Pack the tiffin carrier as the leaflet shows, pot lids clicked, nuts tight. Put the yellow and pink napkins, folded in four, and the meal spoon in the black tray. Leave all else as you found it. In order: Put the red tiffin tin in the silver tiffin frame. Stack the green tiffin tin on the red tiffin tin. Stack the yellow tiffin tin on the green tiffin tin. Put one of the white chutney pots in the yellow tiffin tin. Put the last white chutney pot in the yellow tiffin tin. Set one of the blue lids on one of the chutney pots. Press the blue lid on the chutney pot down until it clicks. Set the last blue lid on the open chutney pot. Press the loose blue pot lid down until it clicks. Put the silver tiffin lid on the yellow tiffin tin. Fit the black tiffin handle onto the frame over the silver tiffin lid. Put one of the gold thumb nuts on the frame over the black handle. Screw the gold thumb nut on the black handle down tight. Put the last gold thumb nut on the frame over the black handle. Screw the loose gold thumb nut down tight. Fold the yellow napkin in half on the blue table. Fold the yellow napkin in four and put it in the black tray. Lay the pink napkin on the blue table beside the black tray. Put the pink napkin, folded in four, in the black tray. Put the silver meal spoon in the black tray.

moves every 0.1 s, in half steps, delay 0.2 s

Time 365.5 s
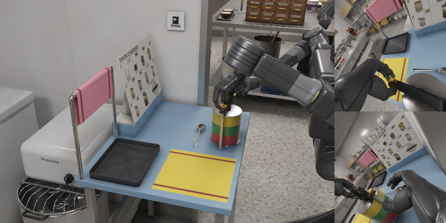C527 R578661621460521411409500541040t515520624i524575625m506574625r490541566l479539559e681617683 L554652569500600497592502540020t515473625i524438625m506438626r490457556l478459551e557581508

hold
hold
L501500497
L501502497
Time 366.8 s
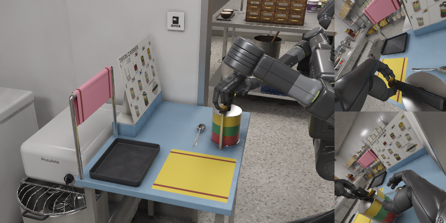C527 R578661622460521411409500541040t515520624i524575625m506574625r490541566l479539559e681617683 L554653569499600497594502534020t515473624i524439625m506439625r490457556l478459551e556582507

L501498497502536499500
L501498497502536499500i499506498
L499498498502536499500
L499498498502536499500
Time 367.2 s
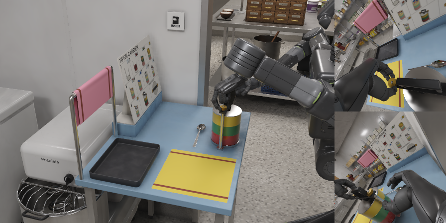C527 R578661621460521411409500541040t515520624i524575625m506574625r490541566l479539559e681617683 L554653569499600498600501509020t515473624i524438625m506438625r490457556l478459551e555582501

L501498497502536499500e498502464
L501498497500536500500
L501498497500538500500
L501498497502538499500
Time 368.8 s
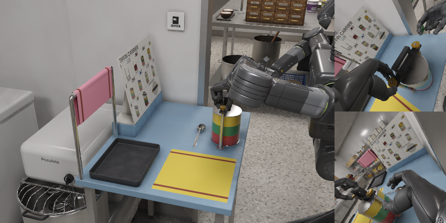C527 R578661621460521411409500541040t515520624i524575625m506574625r490541566l479539559e681617683 L554653569500600500556500417019t515472624i524438625m506438625r490457556l478459551e555591471

hold
hold
hold
Lt499493499i499504499m500504499
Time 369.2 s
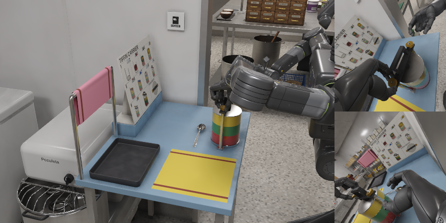C527 R578661622460521411409500541040t515520624i524575625m506574625r490541566l479539559e681617683 L554653569500600500548500412021t515473624i524437626m506437626r490457556l478459551e556592470

Lt500499500i500500501m500501500
Lt500501500i500499500m500499500
Lt500501500i500498500m500498500
Lt500502499i500498499m500498499
Lt500503500i500497500m500498500
Li500497500m500497500
Lt500501500m500498500
L499500498500480500500t500499500i500497500m500497500r500501502l500501501
L499500496500442500500r500503503l501503503
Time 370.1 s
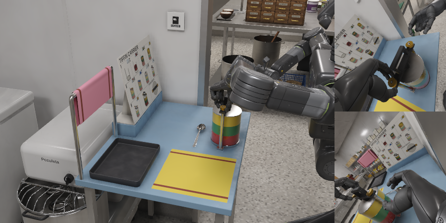C527 R578661621460521411409500541040t515520624i524575625m506574625r490541566l479539559e681617683 L554653569500600500548500412029t515477624i524433626m506433625r490457556l478459551e556592470

L499498498500410500500i500499500r500502506l501502505
L499498498500394500500r500501504
L497498499500386500500r500500503
L497496499500384500500r500500502l500500502e504466617
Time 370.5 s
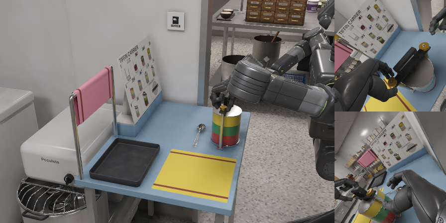C527 R578661621460521411409500541040t515520624i524575625m506574625r490541566l479539559e681617683 L554653569501600500587499451030t515475624i524431626m506431626r490460561l479461555e554587482

L499496496498392501500r500500502
L500498496498404501500r500500502l500500502
L500500496498432501500r500500502
L501500497498466501500r500500502l500500502
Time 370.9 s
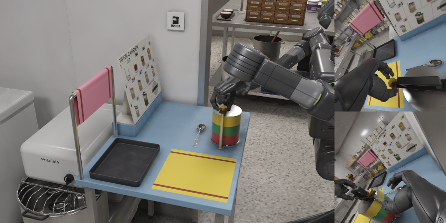C527 R578661622460521411409500541040t515520624i524575625m506574625r490541566l479539559e681617683 L554653569500600501597499525030t515476624i524431626m506431626r490460564l478461557e555583502

hold
Lr500500501
L499498498500500500500t500495500i500507500m500505500
L499498498
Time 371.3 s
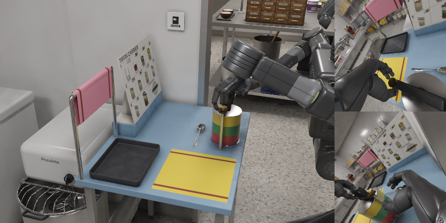C527 R578661621460521411409500541040t515520624i524575625m506574625r490541566l479539559e681617683 L554653569500600500592500540030t515476624i524431626m506431626r490460566l478461559e555583506

Lt500501500i500507500m500505500
Lt500501500i500507500m500506500
Li500502499
Lm500506500
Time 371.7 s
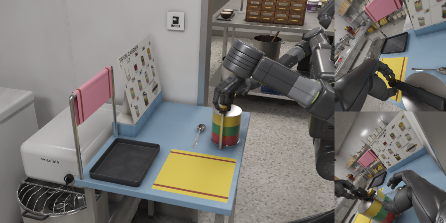C527 R578661622460521411409500541040t515520624i524575625m506574625r490541566l479539559e681617683 L554653569500600500592500540023t515476625i524438626m506437626r490460566l478461559e555583506

Lt501493499i499506499m500502499
Lt501487497i499509498m500503497r500500498l501499498
Lt501485497i498510498m500504497r500500497
Li498510497m500506497l501499497
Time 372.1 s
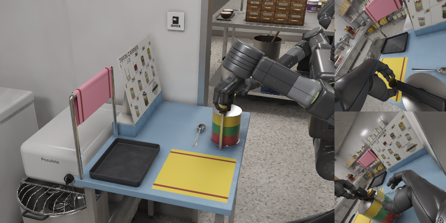C527 R578661621460521411409500541040t515520624i524575625m506574625r490541566l479539559e681617683 L554653569500600500592500540021t515475625i524439626m506439626r490460565l478461559e555583506

L501498497502514499500t501486497r500500497
L501498497502540499500r500500497l500500498
L499498498500566500500t501485496i498511496m500507497r500500497l500500498e496500446
L502500499500584500500r500500497l500500498
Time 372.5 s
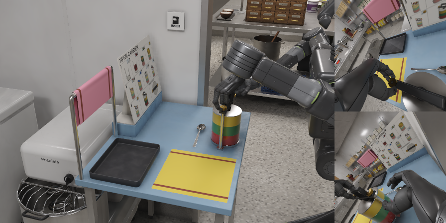C527 R578661622460521411409500541040t515520624i524575625m506574625r490541566l479539559e681617683 L554653569500600500596500528020t515474625i524439626m506439625r490460562l479460556e555583503

L502498499500592500500t501483495i498512496m500508497l500499498
L502498499500594500500t502482495m500509497r500499497l500499498e498522408
L502498499500596500500l500499498
L504498499502596499500i497512496l500499498
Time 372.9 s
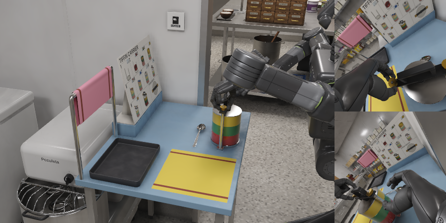C527 R578661621460521411409500541040t515520624i524575625m506574625r490541566l479539559e681617683 L554653569500600500594500466019t515473624i525440626m506439625r490460559l479459553e554586486

L504498499502588499500r499499499e507532426
L504498499502572499500
L503498497502548499500
L503498497502524499500m499509496r500499499
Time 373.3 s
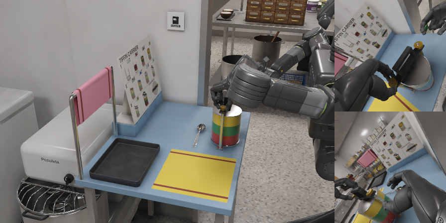C527 R577661621460521411409500541040t515520624i524575625m506574625r490541566l479539559e681617683 L554653569500600500557500418019t515473624i525440626m506439626r490458557l478458551e555593471

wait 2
L501498497t502487497i497509497m500507497
Lt501495499i499503499m500502499
Lt500501500i500499500m500499500
Lt500501500m500499500
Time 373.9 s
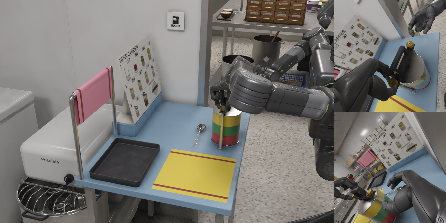C527 R578661621460521411409500541040t515520624i524575625m506574625r490541566l479539559e681617683 L554653569500600501547501412021t514474625i525438626m506438626r490458556l478458551e555594469

Lt500502500i500499500m500498500
Lt500502500i500498500m500498500
Lt500505499i500494499m500493499r500501502l500501501
Lt501503500i499492499l500500503
Lt501500500i499495499m500496500r500501506l501502505
Lt501497500m501500500l500501503
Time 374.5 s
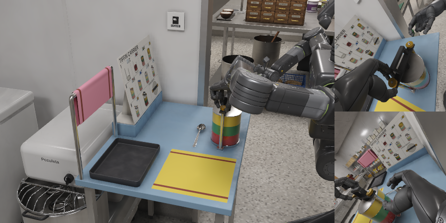C527 R578661621460521411409500541040t515520624i524575625m506574625r490541566l479539559e681617683 L554653569500600500548500412032t514479624i525432626m506431625r490459558l478459552e555594469

L499500498500494500500t500497500l501502504
L500500496499462498500i500501500r500500502
L500500496499428498500r500500502l501501503e496470549
L499498498500402500500r500500502
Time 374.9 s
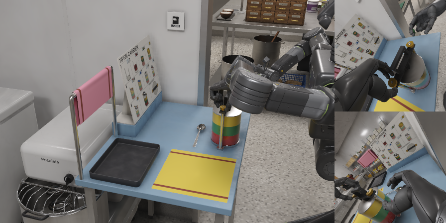C527 R578661621460521411409500541040t515520624i524575625m506574625r490541566l479539559e681617683 L554653569501600500557500418030t515476624i524431625m507431625r490459563l479461557e555593471

L499498498498390501500r500500502l500500502e497454605
L497498499498386501500r500500502
L497498497498386501500
L500498496498396501500e509482602
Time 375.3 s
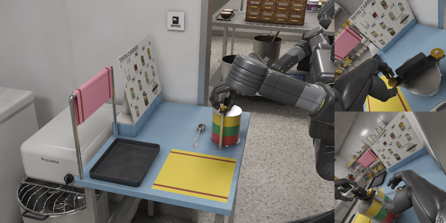C527 R578661621460521411409500541040t515520624i524575625m506574625r490541566l479539559e681617683 L554653569501600500598499478030t515476624i524431625m507431625r490459565l479461560e554585490

L500498496498412501500
L501498497500446500500
L501498497500478500500
hold
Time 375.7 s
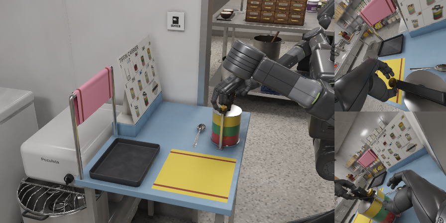C527 R578661622460521411409500541040t515520624i524575625m506574625r490541566l479539559e681617683 L554653569500600500592500538030t515476624i524431625m507431625r490459566l478461560e555583506

Lt500498500i500502500m500502500
Lt500495500i500505500m500505500
Lt500499500
L499500498t500501500i500505500m500505500
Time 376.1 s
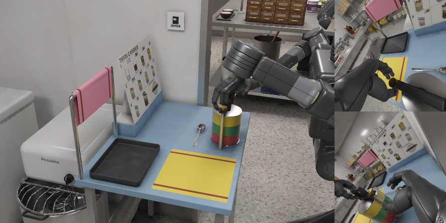C527 R578661621460521411409500541040t515520624i524575625m506574625r490541566l479539559e681617683 L554653569500600500592500540027t515475624i524433625m507433625r490459566l478461560e555583506

Lt500501500i500505500m500505500
Li499505500m500505500
Lt500496499i499501499m500501499
Lt501489497i499503498m499503498r500500498l500500498
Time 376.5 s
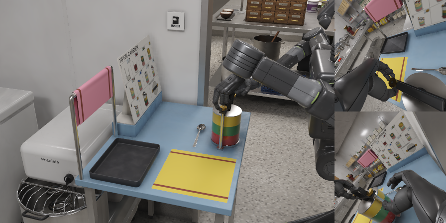C527 R578661621460521411409500541040t515520624i524575625m506574625r490541566l479539559e681617683 L554653569500600500592500540023t515476625i524438626m507438626r490459566l478461560e555583506

Lt501482496i499506498m499505497r500500497l501500497
Lt501482496i499508498m499507497
L501498497500502500500m500508497r500500497l501499497
L499498496500524500500i498509497r500500497
L499498498500550500500l501500498
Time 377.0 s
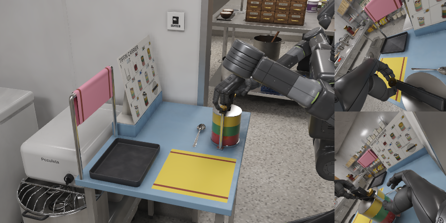C527 R578661622460521411409500541040t515520624i524575625m506574625r490541566l479539559e681617683 L554653569500600500592500540020t515473624i524438625m506438625r490459563l479461557e555583506

L499498498500574500500t501484495r500500497l500500498e494502438
L499500498502588499500
L499498498502594499500r500499497l500500498
L502498499502596499500e499526406
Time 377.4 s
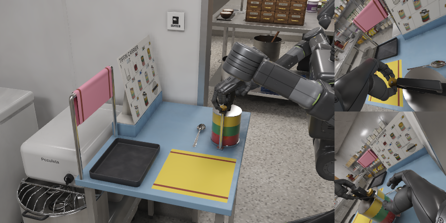C527 R578661622460521411409500541040t515520624i524575625m506574625r490541566l479539559e681617683 L554653569500600500600500501020t516473624i523438625m506438625r490459560l479460554e554584494

L502498499501596502500t499484495r500499498l500499498
L502498499501594502500
L502498499502582499500
L501498497502564499500t500484496r499499499l500499499e507520454
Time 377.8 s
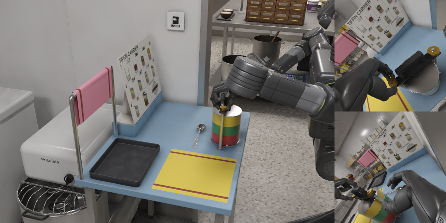C527 R578661621460521411409500541040t515520624i524575625m506574625r490541566l479539559e681617683 L554653569500600499578500437020t516473624i523438625m506438625r490458557l479460552e554591476

L501498497502538499500
hold
hold
hold
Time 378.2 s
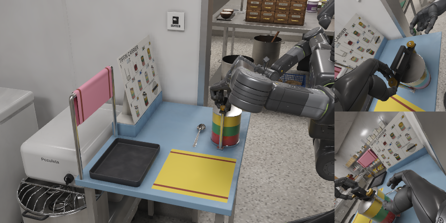C527 R578661621460521411409500541040t515520624i524575625m506574625r490541566l479539559e681617683 L554653569500600500548500412020t515473624i523438625m506438625r490458556l478459551e555594470

Lt500491498i500505499m500505498
Lt500499500i500501500m500501500
Lt500501500i500499500m500499500
Lt500501500i499498500m500498500
Lt500502500i500498500m500498500
Lt500502500i500498500m500498500
Lt500503500i500497500m500497500
Lt500501500
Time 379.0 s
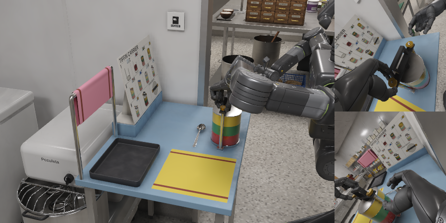C527 R578661621460521411409500541040t515520624i524575625m506574625r490541566l479539559e681617683 L554653569500600500548500412027t515476624i524434626m507434626r490458556l478459551e555594469

Lt500499500i500497500m500497500r500502503l501502503
Lr500502506l501502505
L499498498500484500500r500501504l500501504
L499500498500448500500r500500503l500500502
L499500496500416500500r500500502l500500502
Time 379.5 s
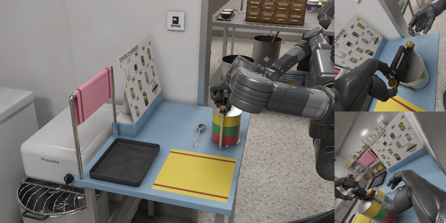C527 R578661621460521411409500541040t515520624i524575625m506574625r490541566l479539559e681617683 L554653569500600500552500414029t515476624i524431626m507431626r490459561l478461555e555593470

L499498498500396500500e494458588
L499496498500388500500r500500502
L497498497498384501500r500500502l501500502e502464618
L499498496498388501500r500500502
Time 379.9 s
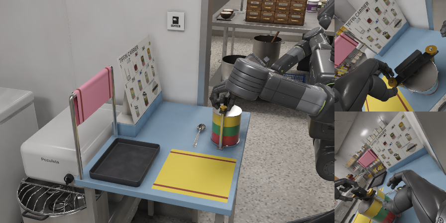C527 R578661621460521411409500541040t515520624i524575625m506574625r490541566l479539559e681617683 L554653569501600501594499466029t515475624i524431626m507431626r490459563l478461557e554587486

L500498496498402501500r500500502e510484595
L500498496498424501500l500500501
L500498496498460501500
L501498497500488500500
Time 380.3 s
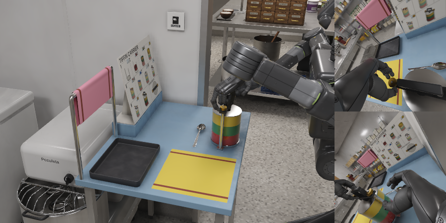C527 R578661622460521411409500541040t515520624i524575625m506574625r490541566l479539559e681617683 L554653569500600500594500535030t515476625i524431626m507431626r490459565l479461559e555583505

hold
L499500498t500495500i500506500m500505500
L499500498t500494500m500506500
Lt500499500i500506500m500506500
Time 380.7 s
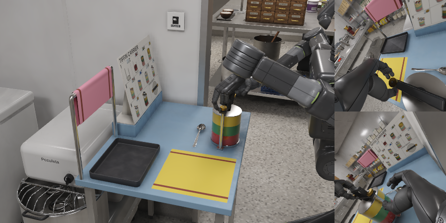C527 R578661621460521411409500541040t515520624i524575625m506574625r490541566l479539559e681617683 L554653569500600500592500540028t515475625i524432626m507432626r490459565l478461559e555583506

Li500506500m500506500
Li500502499m500506499
Lt501491498i499504498m500502498
Lt502483496i499505498m499503497r500500498l501500498
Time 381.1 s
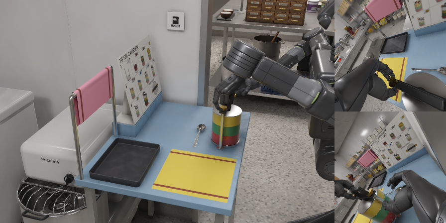C527 R578661621460521411409500541040t515520624i524575625m506574625r490541566l479539559e681617683 L554653569500600500592500540023t515476625i524438626m507439626r490459565l478461559e555583506

Lt502478494i499508498m499506497r500500497
L499498498500510500500l501499497
L497498497500534500500t502481495i498509497m500508497r500500497
L497498497500560500500t502482495i498510497r500500497l501500498
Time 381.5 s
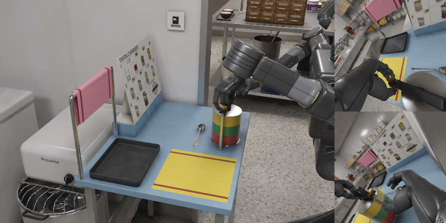C527 R578661622460521411409500541040t515520624i524575625m506574625r490541566l479539559e681617683 L554653569500600500593500537020t514472624i524437626m506438625r490459563l479461557e555583506

L497498499500580500500m500507497l500500498e494506431
L498498501502590499500r500500497l500500498
L500498500502594499500t501483495i499508497m500505498l500500498e497520406
L500498500502596499500r500499497l500499498
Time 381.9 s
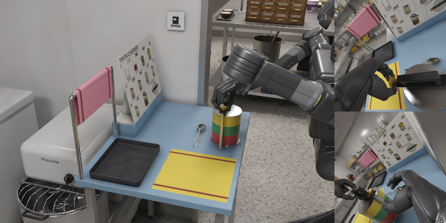C527 R578661621460521411409500541040t515520624i524575625m506574625r490541566l479539559e681617683 L554653569500600500599499486019t515473624i524438626m506439625r490459560l479460554e554585492

L503498501500596500500t501487497i499507498m500504499l500499498
L503498501501590502500r500499498l500499498e506532424
L502498499503576501500r500499498
L502498499502554499500m500505498l500499499
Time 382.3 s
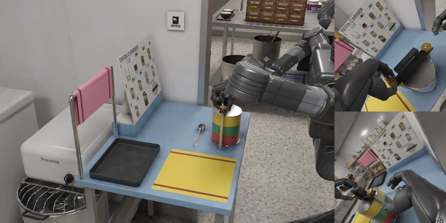C527 R578661621460521411409500541040t515520624i524575625m506574625r490541566l479539559e681617683 L554653569500600500568500427020t515473624i524437626m507438625r490459557l478459552e554591474

L502498499502528499500
L502498499500510500500
Lt501485496i499508497r500499500
Lt501483495i498509497m499506497
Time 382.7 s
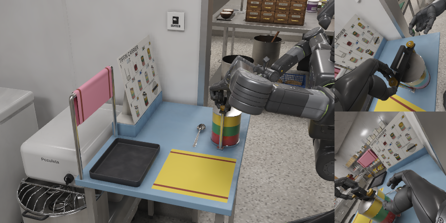C527 R578661621460521411409500541040t515520624i524575625m506574625r490541566l479539559e681617683 L554653569500600500548500412020t515473625i524437626m507438625r490458556l478458551e555594469

L502498499t501485496
Lt500494499i499503499m500502499
Lt500501500i501500500m501499500r500501500
Li501499500m501499500
Lt501502500i500498500m500498500
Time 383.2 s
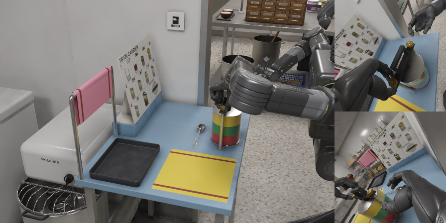C527 R578661621460521411409500541040t515520624i524575625m506574625r490541566l479539559e681617683 L554653569500600500548500412021t515474625i524437626m506438625r490457556l478458551e555594469

Lt501502500i500497500m500498500
Lt501504500i500495500m500496500
hold
Lt500500499m500496500r500502502l500500502
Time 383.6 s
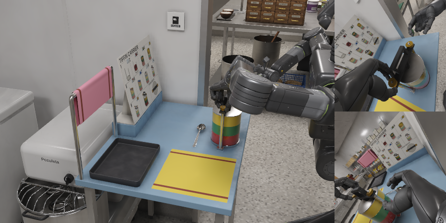C527 R578661621460521411409500541040t515520624i524575625m506574625r490541566l479539559e681617683 L554653569500600500548500412027t515476625i524433626m507435625r490458556l478458551e555594469

Lt500498500r500501506l501502505
Lr500501505l500502503
L499500498500492500500l501502505
L499500498500484500500r500500502l500500503
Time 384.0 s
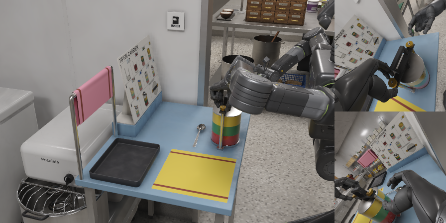C527 R578661621460521411409500541040t515520624i524575625m506574625r490541566l479539559e681617683 L554653569500600500548500412030t515476625i524431626m507431625r490460561l478460555e555594469

L501500497500462500500r500500502
L500500496500438500500r500500502l500500502e497472540
L499500496500414500500r500500502l501501502
L499498498500396500500r500500502l500500501e496458597
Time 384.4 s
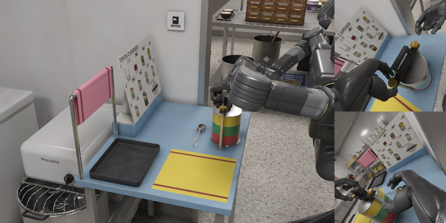C527 R578661621460521411409500541040t515520624i524575625m506574625r490541566l479539559e681617683 L554653569500600500569500428030t515476625i524431626m507431625r490460563l478460558e554591474

L499498498500386500500r500500502l500500501
L497498499498384501500e504470617
L499498496498394501500
L500498496498410501500
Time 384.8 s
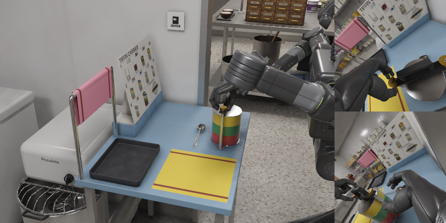C527 R578661622460521411409500541040t515520624i524575625m506574625r490541566l479539559e681617683 L554653569501600500600499497030t515476625i524431626m507431625r490460565l478460559e554585495

L500498496500444500500
L501500497500476500500t500499500
hold
Lt500497500i500503500m500502500
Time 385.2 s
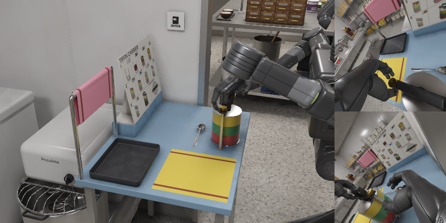C527 R578661622460521411409500541040t515520624i524575625m506574625r490541566l479539559e681617683 L554653569500600500592500540030t515476625i524431626m507431625r490460566l478461560e555584506

L499498498t500494500i500506500m500505500
Lt500499500m500505500
Li499506500m500505500
Li499506500m500505500
